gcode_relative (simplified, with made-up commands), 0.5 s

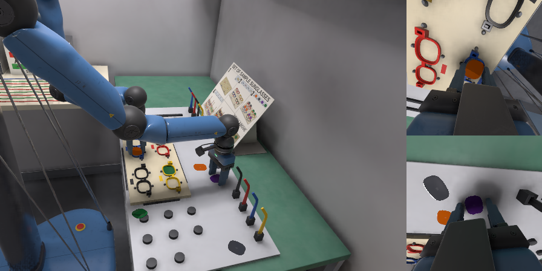R 622 -177 822, 0 0 -100, 25 -97 0, 53. L 348 3 843, 1 0 -100, -98 -22 -1, 40. Base. Camera 253 -875 1503, 32 78 -54, 95 -30 13

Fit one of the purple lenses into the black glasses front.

T1 G91 G1 X-0.2 Y0.0 Z0.4 A0.3 B-0.1 C0.1 S9.2
T2 G91 G1 X0.4 Y-0.5 Z0.0 A0.5 B0.2 C0.0 S54.8
